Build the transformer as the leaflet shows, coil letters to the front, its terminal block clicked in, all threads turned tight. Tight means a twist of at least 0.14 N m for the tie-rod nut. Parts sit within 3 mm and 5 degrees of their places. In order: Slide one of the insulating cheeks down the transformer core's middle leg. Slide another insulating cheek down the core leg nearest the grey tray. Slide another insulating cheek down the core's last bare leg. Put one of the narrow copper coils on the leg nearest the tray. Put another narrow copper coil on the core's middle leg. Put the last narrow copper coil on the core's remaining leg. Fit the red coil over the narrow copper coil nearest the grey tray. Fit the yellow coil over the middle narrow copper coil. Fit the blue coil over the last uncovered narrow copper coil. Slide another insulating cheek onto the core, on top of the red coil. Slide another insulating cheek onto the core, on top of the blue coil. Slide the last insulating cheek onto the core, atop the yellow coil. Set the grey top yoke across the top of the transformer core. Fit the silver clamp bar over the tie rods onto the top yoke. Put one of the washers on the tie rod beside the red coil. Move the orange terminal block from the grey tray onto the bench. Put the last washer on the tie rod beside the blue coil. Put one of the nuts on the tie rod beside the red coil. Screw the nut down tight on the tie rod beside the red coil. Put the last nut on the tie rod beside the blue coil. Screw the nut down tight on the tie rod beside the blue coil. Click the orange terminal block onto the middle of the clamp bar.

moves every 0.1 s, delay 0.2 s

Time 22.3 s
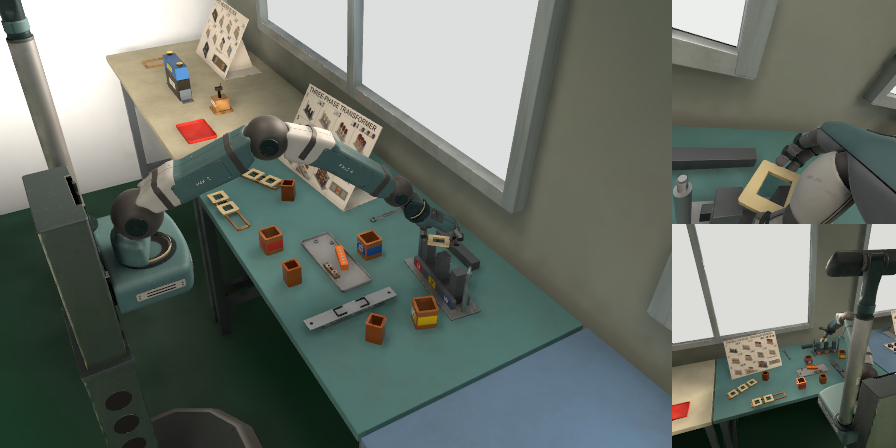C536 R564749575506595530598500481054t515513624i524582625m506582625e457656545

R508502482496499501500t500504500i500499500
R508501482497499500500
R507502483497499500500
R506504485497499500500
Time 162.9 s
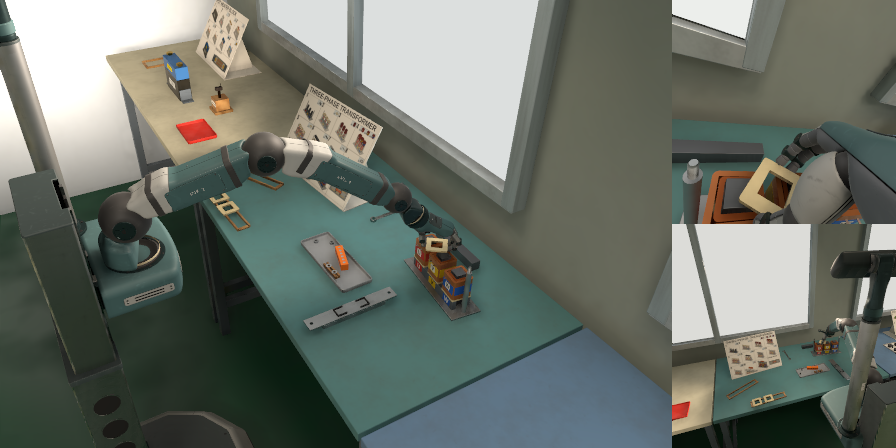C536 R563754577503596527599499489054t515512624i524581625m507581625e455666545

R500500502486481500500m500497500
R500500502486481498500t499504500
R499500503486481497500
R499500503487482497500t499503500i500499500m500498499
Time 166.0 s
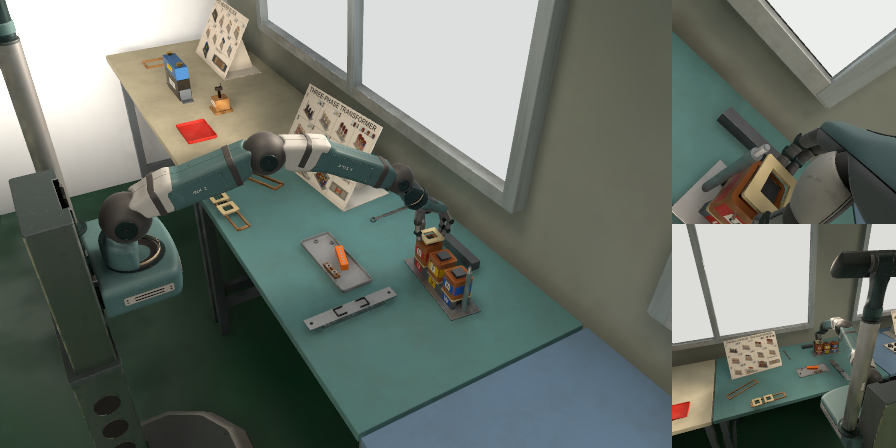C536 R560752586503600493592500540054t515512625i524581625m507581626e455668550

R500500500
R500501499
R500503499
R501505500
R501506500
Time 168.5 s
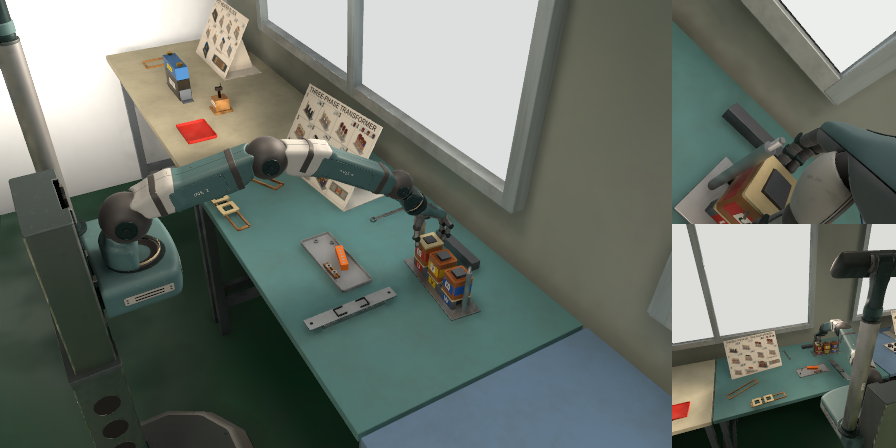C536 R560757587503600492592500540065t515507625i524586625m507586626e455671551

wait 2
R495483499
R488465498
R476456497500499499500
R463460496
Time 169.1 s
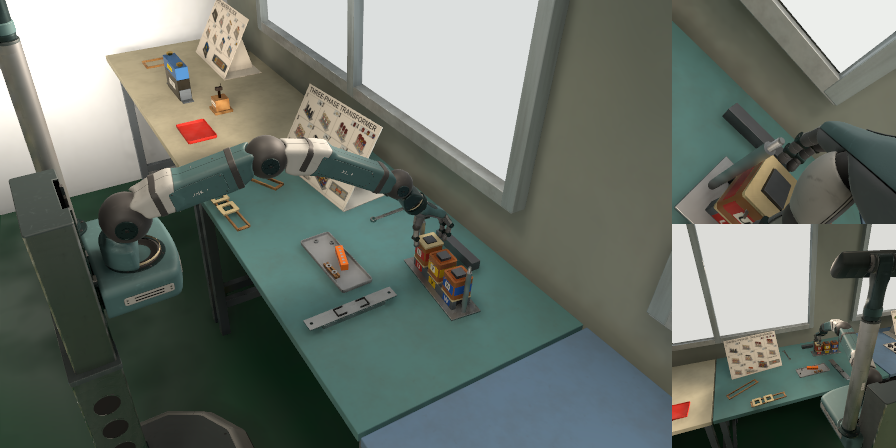C536 R559752586503600493592500540067t515506625i524588625m507588625e453664550

R451476497500498501500
R442494498499497501500
R436506501499496501500
R433512504500495501500
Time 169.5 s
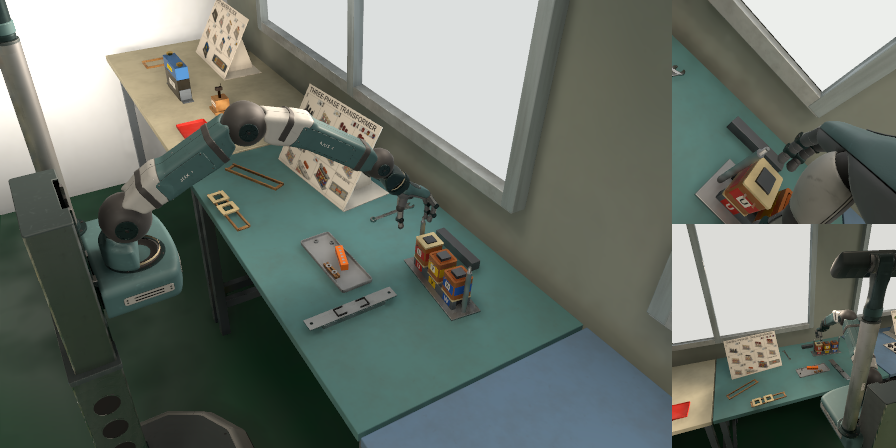C536 R545739585505600493591499542067t515506625i524588625m507588625e444646548

R433515509500494501500
R433516514500493501500
R434515519500492502500
R435515522499490502500
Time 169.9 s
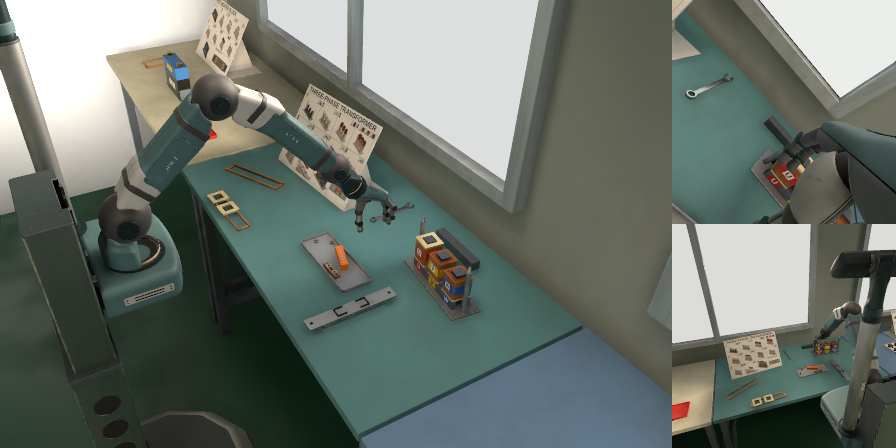C536 R517743586506600493588498548067t515506625i524588625m507588625e430631548

R436515524499489501500
R435516526500488501500
R435516527500488501500
R436515527500487501500
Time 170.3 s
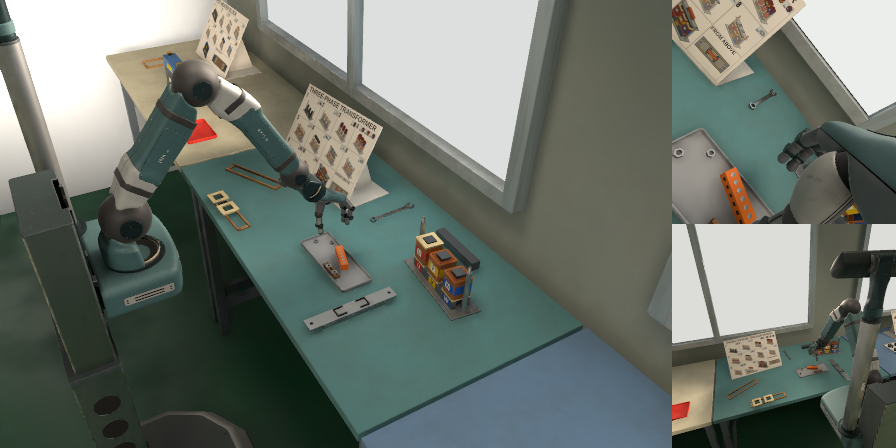C536 R486750595506600493579499562067t515506625i524588625m507588625e418625553

R439514526500487501500
R444513524500487501500
R452511520500488501500
R461509516500491501500
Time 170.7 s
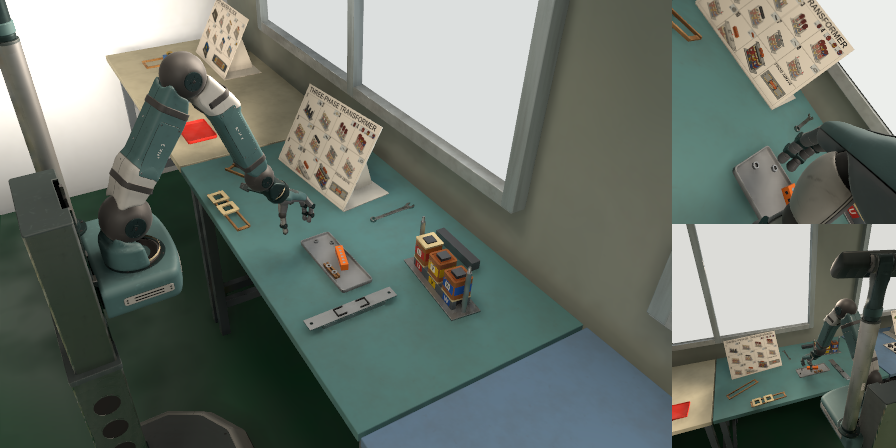C536 R463755604507600494568500574067t515506625i524588625m507588625e413624557

R477506511500494501500
hold
hold
R498500501
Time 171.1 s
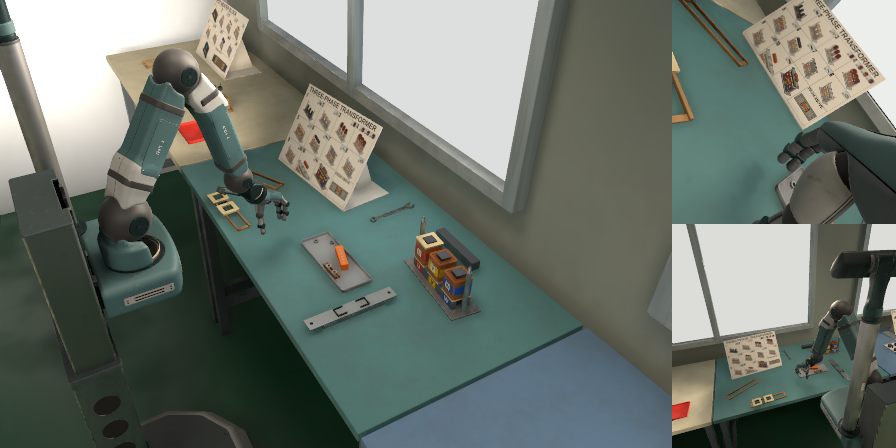C536 R447759610507600495557500582067t515506625i524588625m507588625e409624563

B501500500
B508500500
B520500500
B534500500
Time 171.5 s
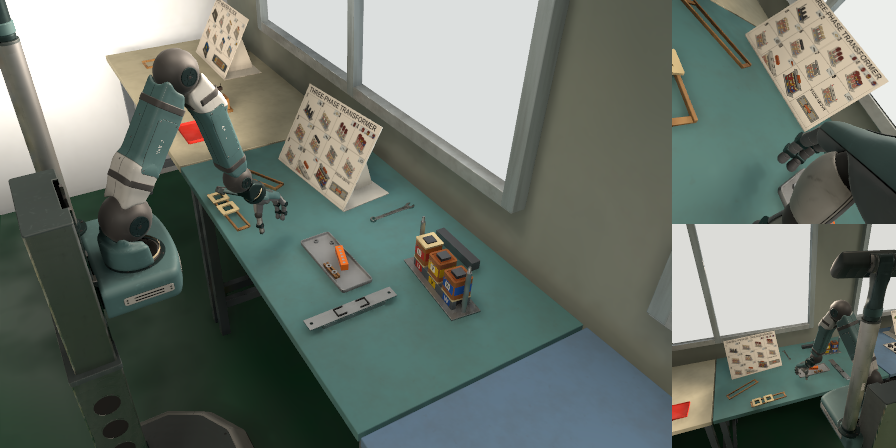C536 R447759610507600495557500582067t515506625i524588625m507588625e409624563

B546500500
B554500499
B559500499
B560500500
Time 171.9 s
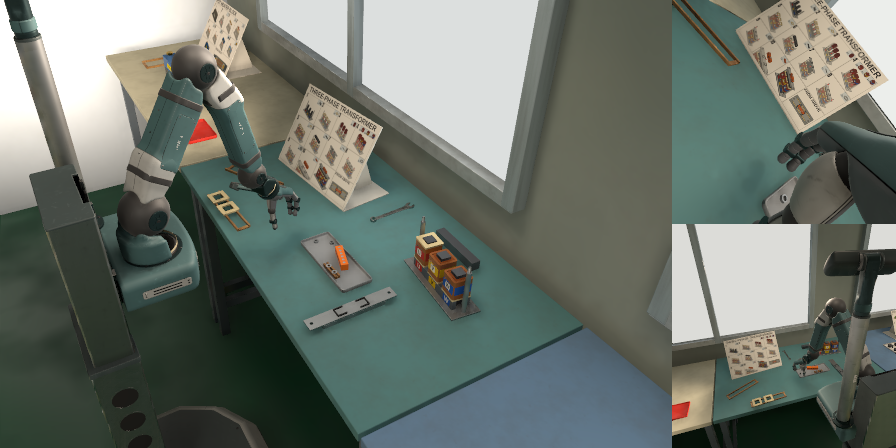C536 R458759617507600495557500582067t515506625i524588625m507588625e421624570

B556500500
B550500500
B540500500
B527500500
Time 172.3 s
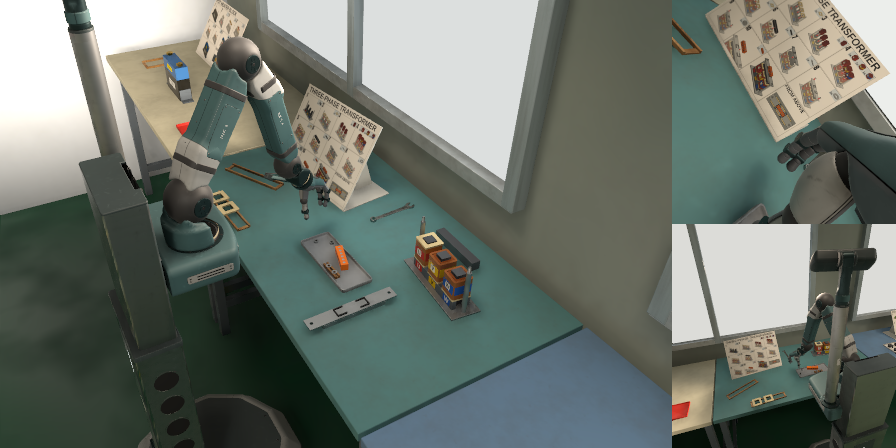C536 R481760630507600495557501582067t515506625i524588625m507588625e443624582

B513500500
hold
hold
hold
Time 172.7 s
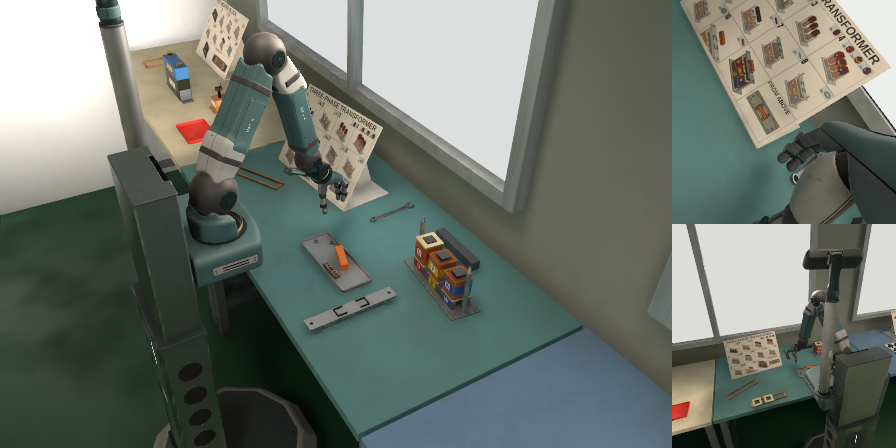C536 R492759636507600495557501582067t515506625i524588625m507588625e454624588

hold
R485495504500495499500
R468492509499489498500
R452497513499483497500
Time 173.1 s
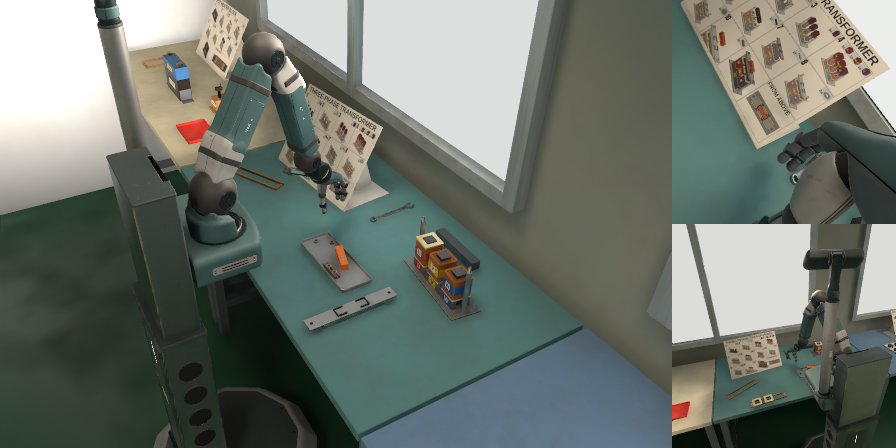C536 R491759636507600495556500583067t515506625i524588625m507588625e452624588

R442504516499479496500
R437508518499475495500
R435509519499474495500
R433509519499474495500
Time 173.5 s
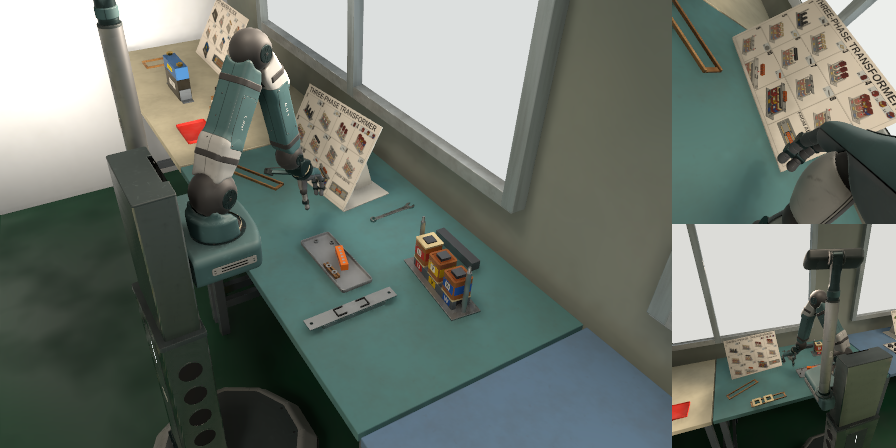C536 R474758640513599496536499593067t515506625i524588625m507588625e445622590

R433509518500474495500
R432509518501473495500
R432509518501473495500
R434509517501475495500
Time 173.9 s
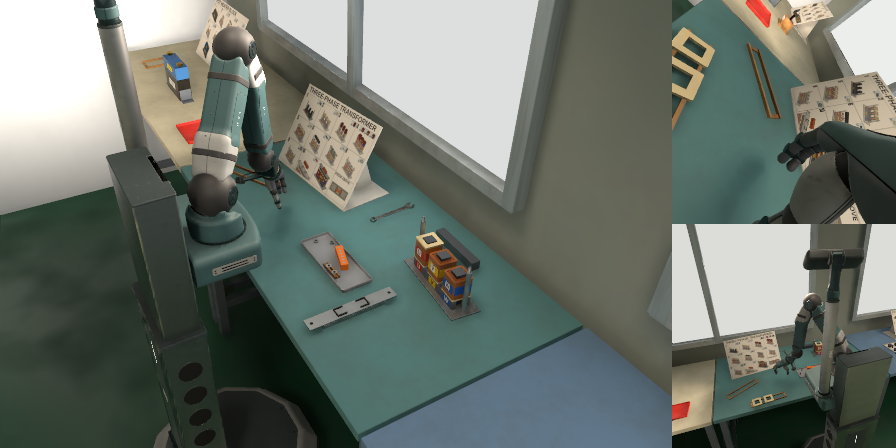C536 R444762649523597502493499600067t515506625i524588625m507588625e431625600

R437509515501477496500
R444509514501481497500
R452510512501485499500t500502500i500498500m499497500
R463511509501490500500t500503500m499498500
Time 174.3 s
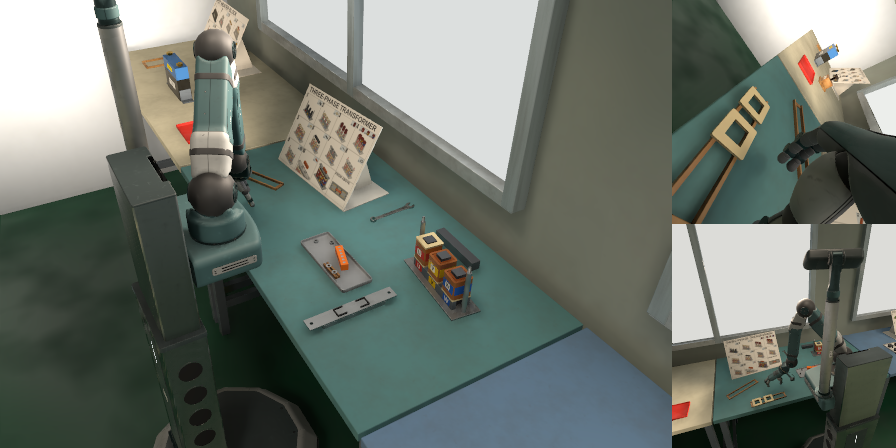C536 R419766656528595513458500591067t515506625i524588625m507588625e418629606

R474511506501493500500t500502500m500498500
R485507502t500502500i500498500m500498500
R493503500t500499500i500499500m501500500
Rt500503500i500498500m500498500
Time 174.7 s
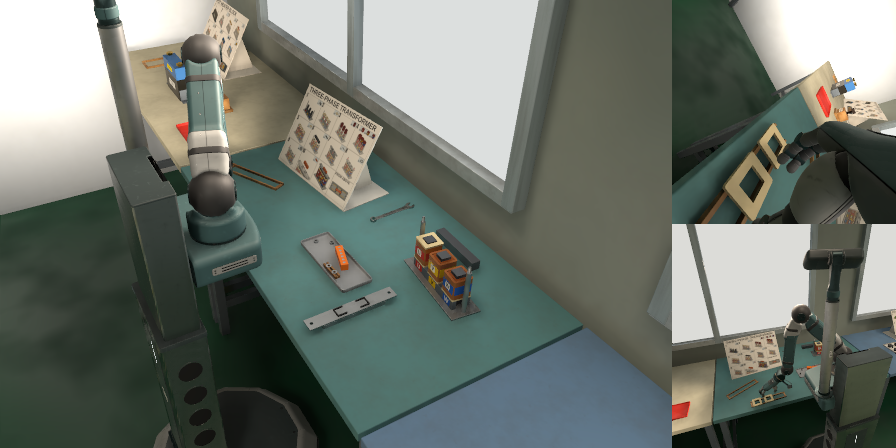C536 R406770660528594517447500585064t515508625i524586625m506586625e413633609

Rt500500499i500501500m500501500
Ri500501500
Rt500499500i500501500m500501500
R501505501
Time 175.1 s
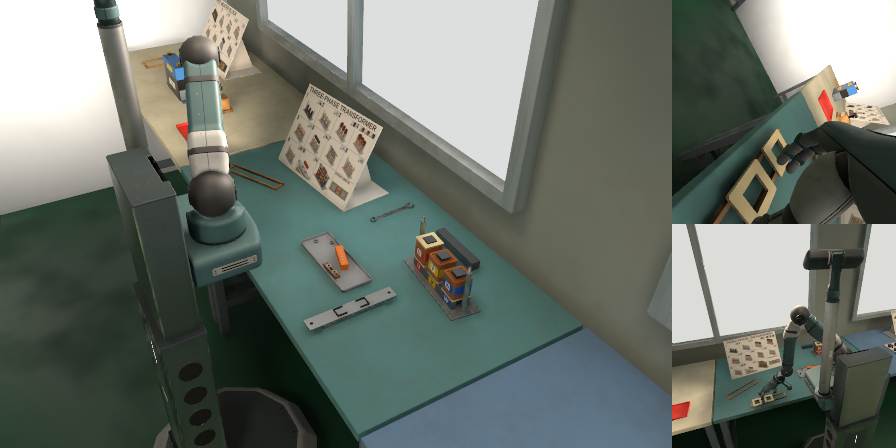C536 R404771660527595518446500584062t516509624i524586625m507586626e412634610

R503514502
R503520502
R501519501
R500512500
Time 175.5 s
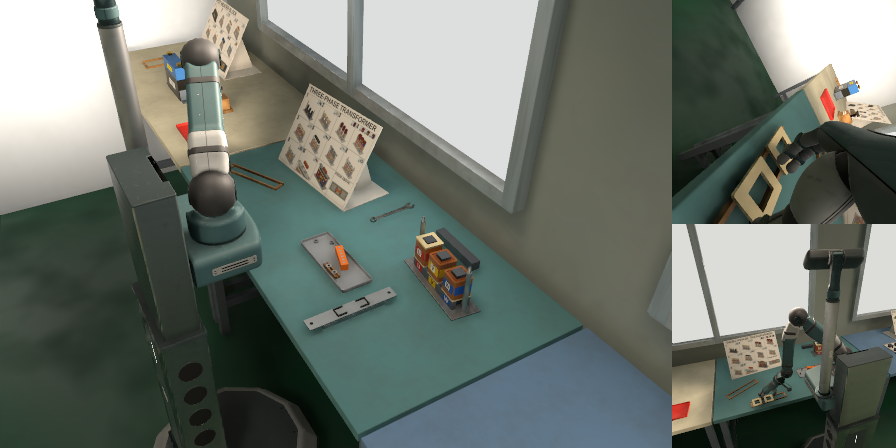C536 R405776660528595517446500584063t515508625i524586625m507586625e412638614

R500505499
hold
hold
Rt500505500i500495500m500495500
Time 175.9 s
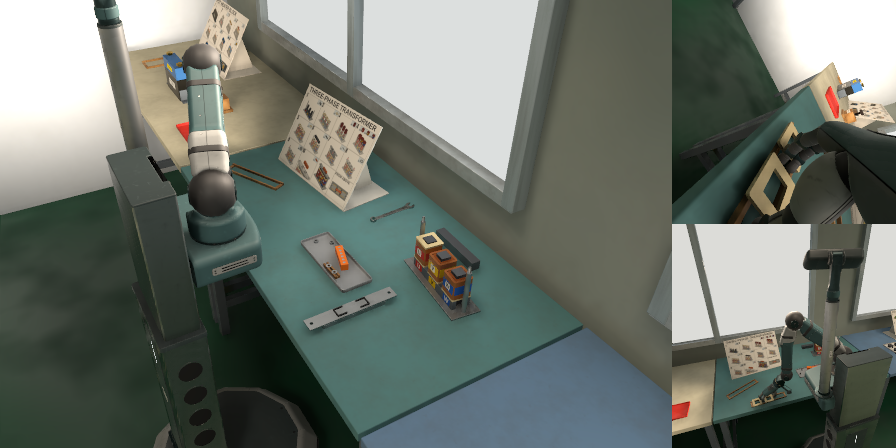C536 R405779660528594518446500584063t515508625i524586625m507586625e411641617

hold
Ri500495500m500495500
Rt500499500i500499500m500495500
Rt500502500i500499500m500499500
Rt500507500i500497500m500498500
Rt500508499m500499499
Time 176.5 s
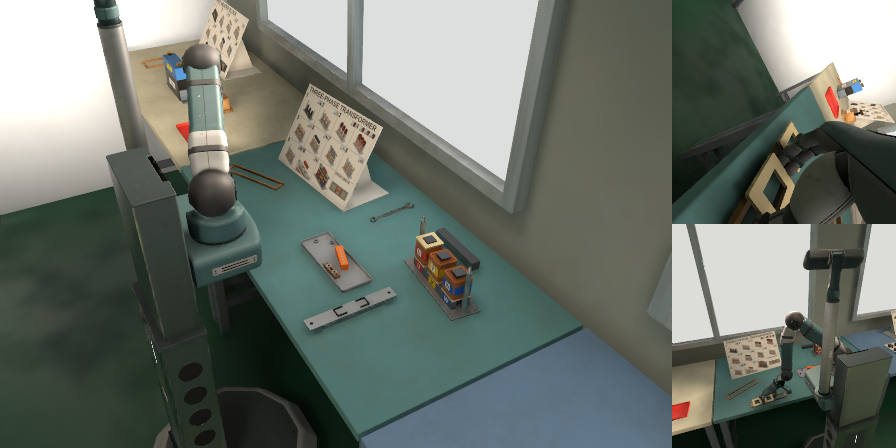C536 R405779660528594518446500584056t515510625i524582625m506581626e411641617

Ri500497500m500497499
Ri499496500m500496499
hold
hold
R510488498500503500500t500507500
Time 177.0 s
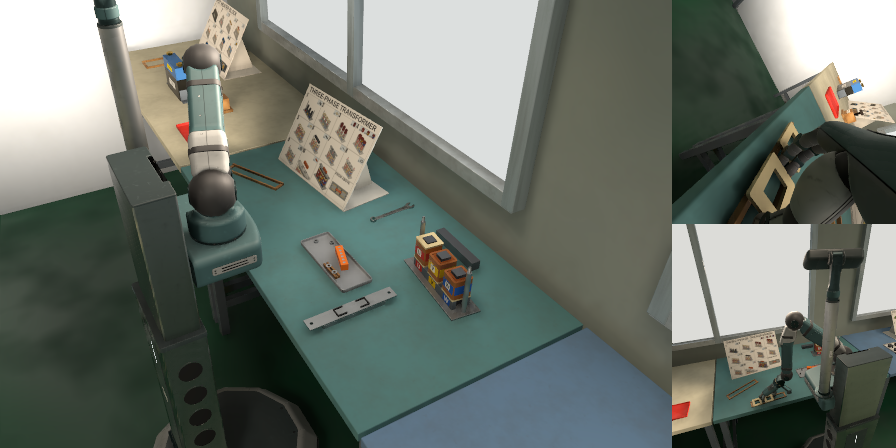C536 R405779660528594518446500584054t515512624i524581626m507581625e411641617

R523477497500506500500
R541476494500511500500
R556482492500515500500
R564487492500517500500
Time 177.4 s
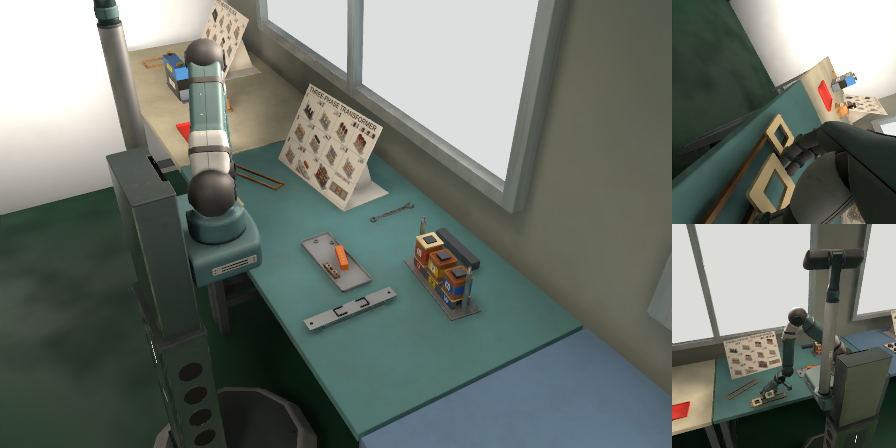C536 R412773659528595516451500587054t515512624i523581626m507581625e414636613

R568488491500518500500
R570488488499519500500
R571489486499519500500
R571489483500519499500
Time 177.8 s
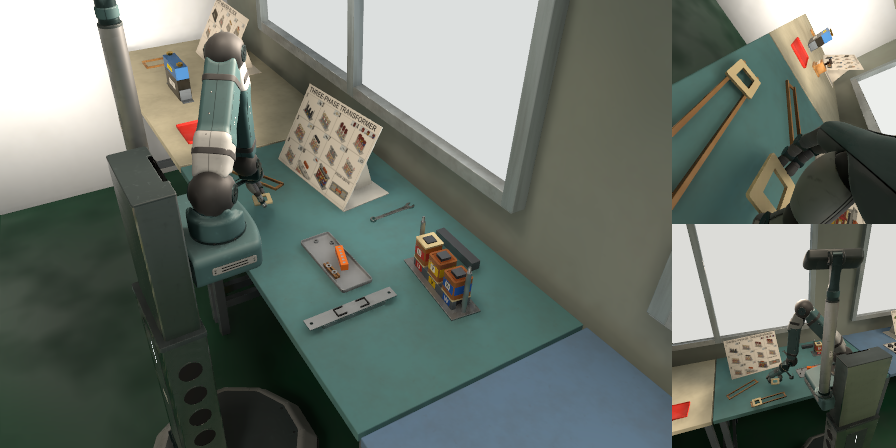C536 R438767656531595508475500597054t515512624i523581626m507581625e428630607

R570488479500519499500
R567488473500519499500
R564488467500519499500
R561489461500519500500
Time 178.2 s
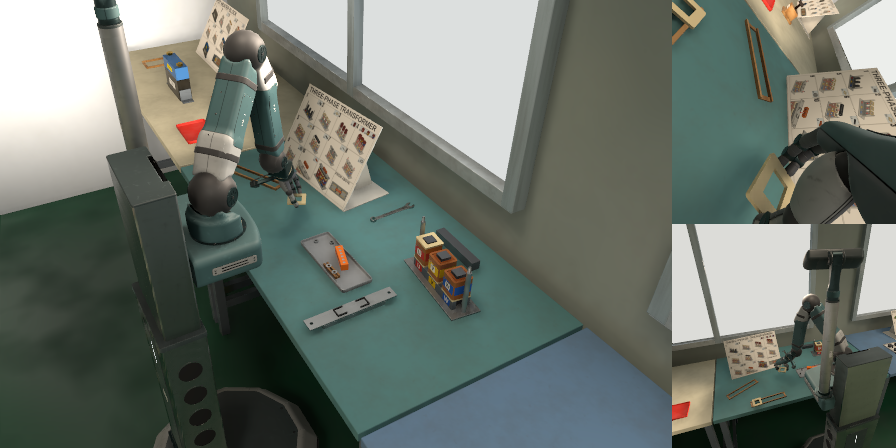C536 R469762646531595498507500600054t515512624i523581626m507581625e444626596

R559489457500519500500
R557488453499519499500
R555488452499519499500
R554489450499519500500
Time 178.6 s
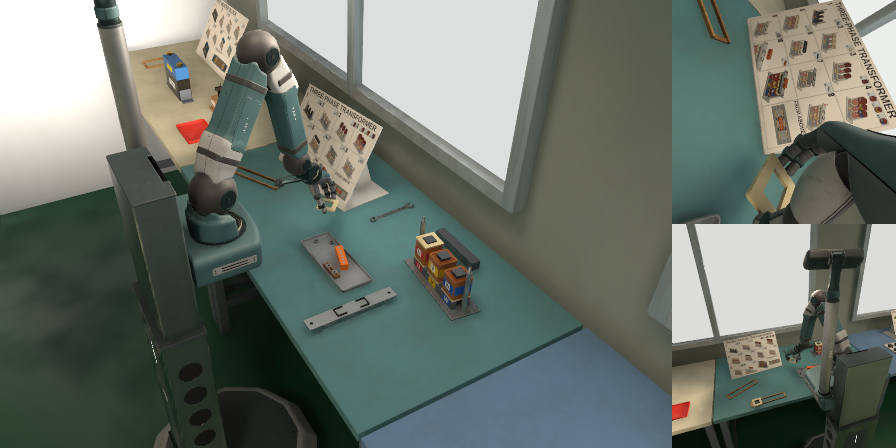C536 R490757632529595491531500595054t515512624i523581626m507581625e451623588

R554488450500519499500
R553488450500518499500
R554488449499517500500
R553488449499517500500
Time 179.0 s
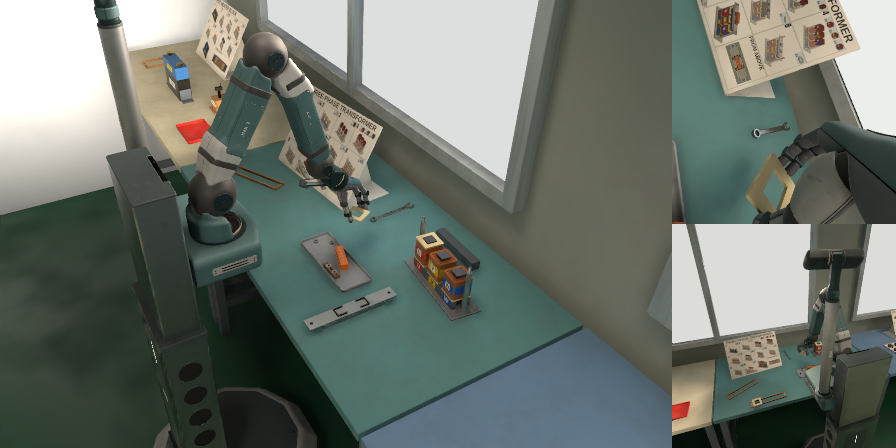C536 R515752610525595483558499581054t515512624i523581626m507581625e457620574

R553489449500516499500
R552490448500516499500
R552491448499515500500
R552495448499514500500
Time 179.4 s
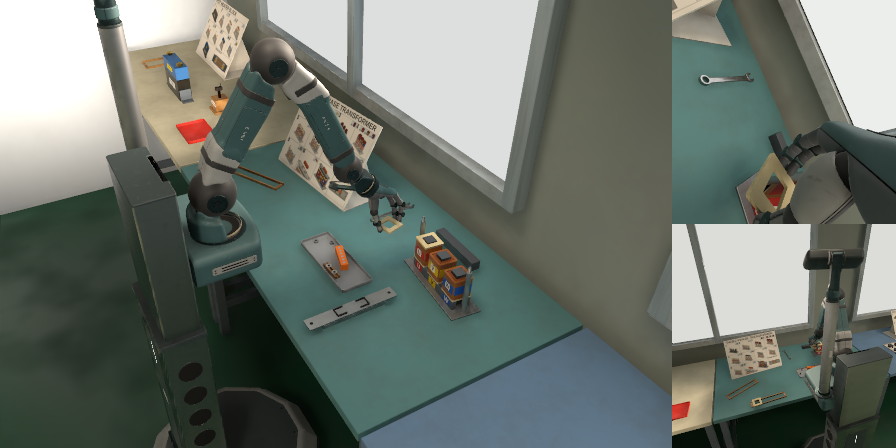C536 R537747589520595477576500565054t515512624i523581626m507581625e462621565

R551499449499513499500
R550502451500512499500
R547503453500510499500
R541505459499508499500
